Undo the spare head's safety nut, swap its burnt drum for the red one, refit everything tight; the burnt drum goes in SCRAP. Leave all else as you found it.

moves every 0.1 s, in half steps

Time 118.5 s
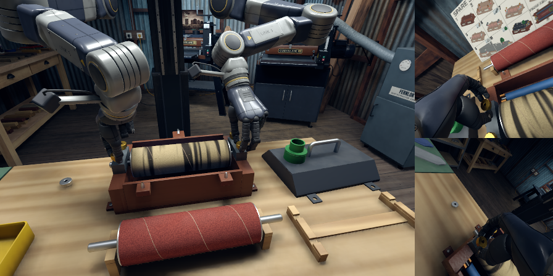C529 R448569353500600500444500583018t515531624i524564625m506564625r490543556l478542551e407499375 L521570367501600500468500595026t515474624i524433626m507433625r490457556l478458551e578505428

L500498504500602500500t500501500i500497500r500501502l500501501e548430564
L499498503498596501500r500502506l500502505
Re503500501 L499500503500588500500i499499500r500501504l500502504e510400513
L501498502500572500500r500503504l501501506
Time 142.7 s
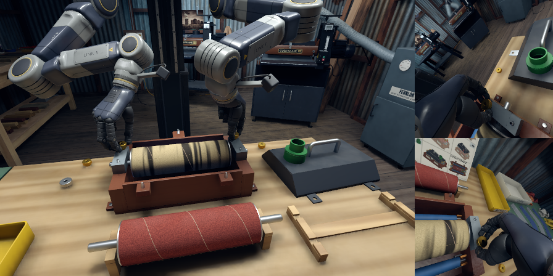C529 R445571369500600500454500411021t515530624i524566625m506567625r490540567l479539560e382536401 L519571382500600500463500407021t515471624i524436625m506436626r490460566l479461559e558501407

R500500500500478500500t501512496i499492498m500492497r500500497l500500497 L500502500500478500500t502483495i498509497m499509496l501500497
R498500501500444500500t502516495i499491498m499491497r500500497l501500497e437462511 L500500500499444498500r500500497e516510515
R499498503500416500500r500500497 L501500502497416499500r500500497l501499498
R499498503502400499500t501513496i499494498m500494498r500500497l501501497e395420534 L501500502498398501500l500500498e543524542
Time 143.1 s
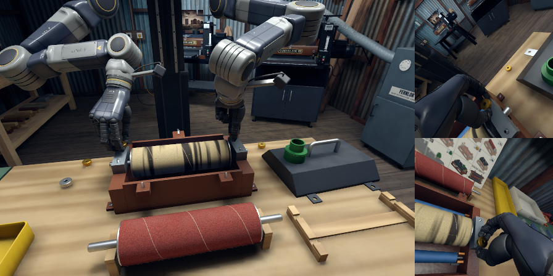C529 R445571369499600500490500401018t516531624i524564625m506564625r490540563l479539557e370529404 L519571382501600499499499400019t515470624i524437625m506436625r490460562l479460556e562504411

R499498503502394499500t500511497i499495499m501495499r500500497 L501500502501392502500r500500497l500500498
R499500503502390499500t500513496i499494498m501495498r500500497l500500498e418384524 L501500502501392502500r500500497l500500498e554530566
R499500503501404497500t500515496i499493498m500493498r500500497l500500498 L501500502498404501500
R501500502501428497500t501515495l500500498e477392488 L501500502498426501500t500485496r500499498l500499498e541514556
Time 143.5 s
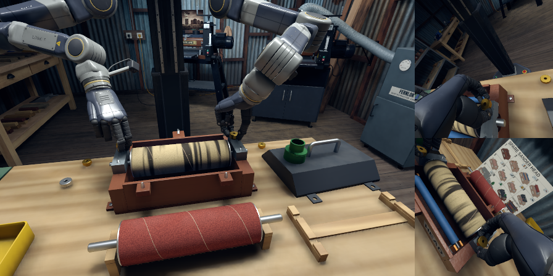C529 R444571369499600500563501422018t515531624i524564625m506565625r490540560l479540554e353506408 L519571382501600500570500429018t516470624i523436625m505437625r490460559l479460553e573510424

R501500502501440497500m500492497r500501497l500501498 L501500502500440500500
R501500502501444497500t501514496l500501498 L501500502500444500500
R501500502499448498500t501513496 L501500502500448500500m500507498r500499499l500499499
R500498500498454501500t502514496r499501499l500501499e519458478 L501500502498454501500
